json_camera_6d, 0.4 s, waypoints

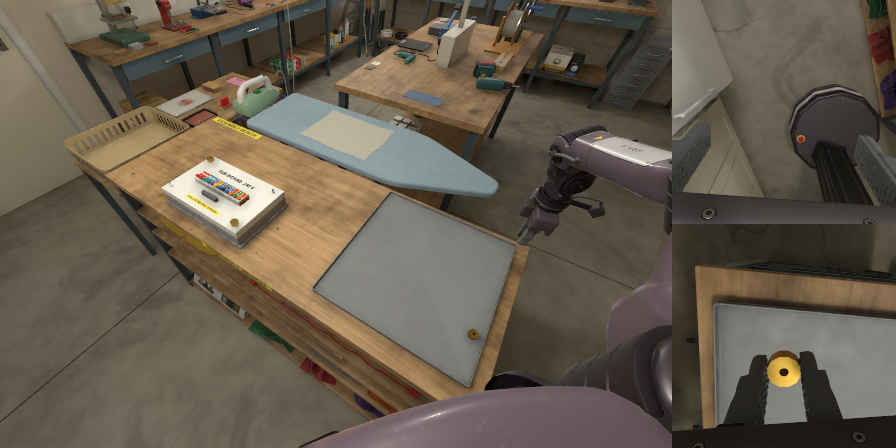R 499 33 774, 0 66 75, -40 69 -60, 23. L -513 199 324, 0 66 75, 84 -41 36, 110. Base. Head -21 49. Camera 1596, 0 -66 -75
{"right": {"position": [0.499, 0.033, 0.774], "rotation": [0.916, 0.302, -0.264, -0.401, 0.689, -0.604], "gripper": 0.023}, "left": {"position": [-0.513, 0.199, 0.324], "rotation": [-0.547, -0.630, 0.551, 0.837, -0.412, 0.360], "gripper": 0.110}, "base": [0.000, 0.000, 0.000], "head": [-0.359, 0.850]}

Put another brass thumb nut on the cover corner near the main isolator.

{"right": {"position": [0.500, 0.033, 0.774], "rotation": [0.916, 0.302, -0.264, -0.401, 0.689, -0.604], "gripper": 0.000}, "left": {"position": [-0.512, 0.199, 0.323], "rotation": [-0.547, -0.630, 0.551, 0.837, -0.412, 0.360], "gripper": 0.110}, "base": [0.017, 0.013, 0.003], "head": [-0.359, 0.850]}
